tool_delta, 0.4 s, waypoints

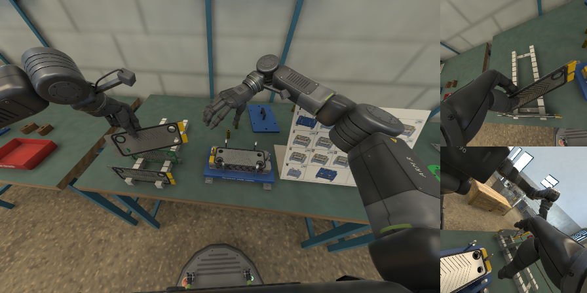R 12 321 389, -42 89 -18, -67 -43 -61, 96, tips 15 -17 121, 21 107 124, 4 111 123, -12 112 119, -28 109 99. L -267 320 339, 16 98 -14, 27 -18 -95, 0, tips 15 -40 124, 25 -53 126, 7 -54 125, -10 -43 56, -22 -42 51. Base. Head -3 46. Camera 538, 0 75 67, 100 0 0

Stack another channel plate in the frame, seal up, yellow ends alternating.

R462535477472470551500t500500500i500504497r500500500l500499500 L566498497479521442500t502481492i497510496m498509495r500501500l501500501 B500500500
